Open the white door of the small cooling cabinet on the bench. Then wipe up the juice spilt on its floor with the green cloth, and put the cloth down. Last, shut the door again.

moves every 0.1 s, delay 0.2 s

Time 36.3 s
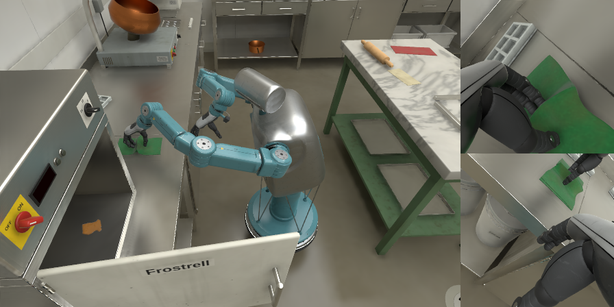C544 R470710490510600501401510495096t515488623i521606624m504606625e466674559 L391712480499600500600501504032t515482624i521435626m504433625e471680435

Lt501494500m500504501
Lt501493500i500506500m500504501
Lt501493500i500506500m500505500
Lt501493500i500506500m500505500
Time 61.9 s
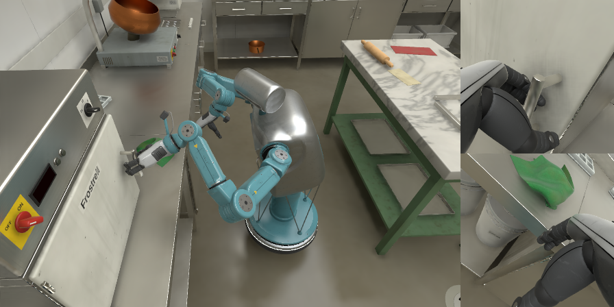C544 R470710490510600501401510495096t515488623i521606624m504606625e466674558 L417665408421554528534500594043t514483624i521426624m503425626e504684377

L526501490t500499501i500500501
L531499489i501508501e525502486
L535500487t500499501i501510501e530502485
L539500485
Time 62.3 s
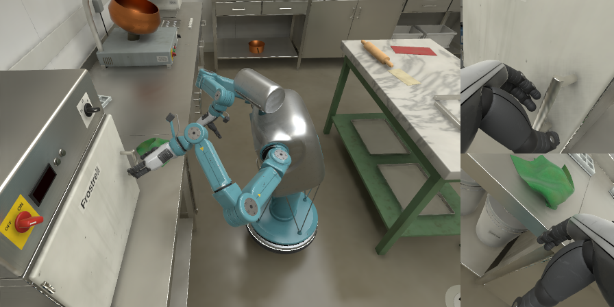C544 R469710490510600501401510495096t515488623i521606624m504606625e466674559 L427665404420554528534500594047t515482624i520417625m504425625e512686372

L539500484
L537500485
L531500488
L524500491
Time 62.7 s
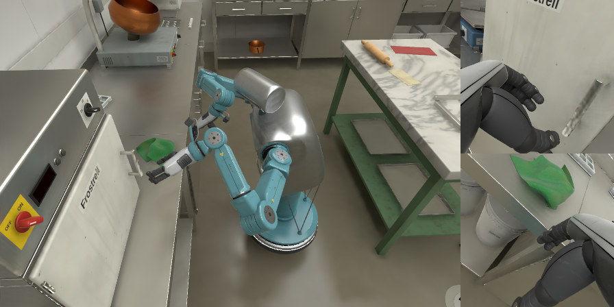C544 R469710490510600501401510495096t515488623i521606624m504606625e466674559 L441665399420553528534500594042t515482625i521424625m504425625e526688367

L513500495
hold
hold
hold
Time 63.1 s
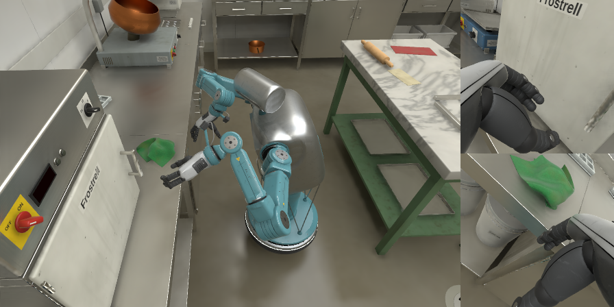C544 R469710490510600501401510495096t515488623i521606624m504606625e466674559 L450665396421554528534500594042t515482625i521425625m504425625e532690365

hold
hold
hold
hold
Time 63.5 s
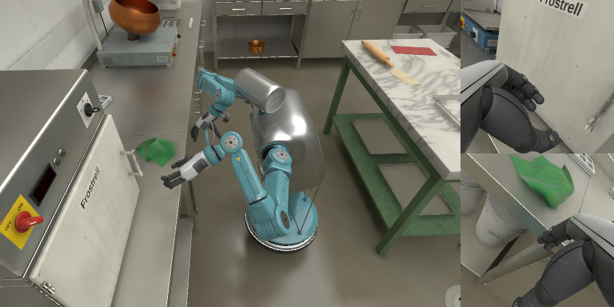C544 R469710490510600501401510495096t515488623i521606624m504606625e466674558 L450665396421554529534500594042t515482625i521425625m504425625e531690365

hold
hold
hold
hold
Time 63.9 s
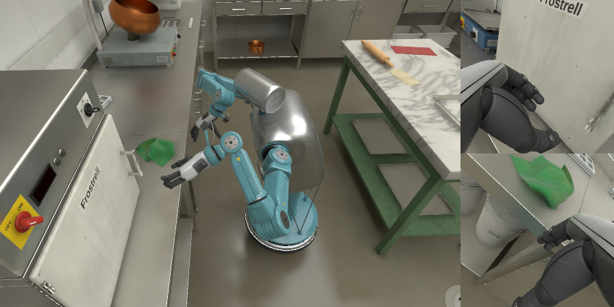C544 R469710490510600501401510495096t515488623i521606624m504606625e466674558 L450665396421554529534500594042t515482625i521425625m504425625e531690366

hold
hold
hold
hold
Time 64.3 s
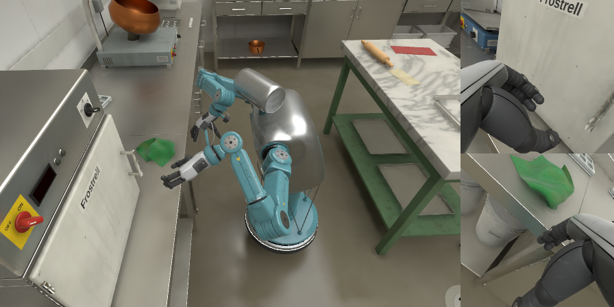C544 R469710490510600501401510495096t515488623i521606624m504606625e466674558 L450665396421554529534500594042t515482625i521425625m504425625e531690366

hold
hold
hold
hold
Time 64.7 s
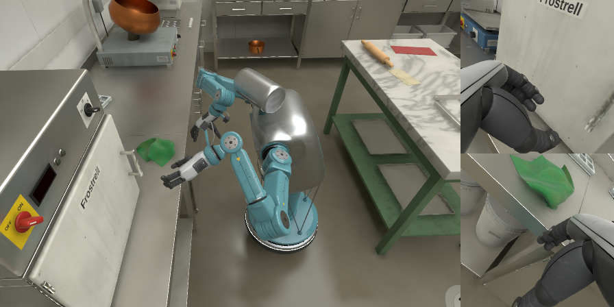C544 R469710490510600501401510495096t515488623i521606624m504606625e466674558 L450665396421554529534500594042t515482625i521425625m504425625e531690366

done
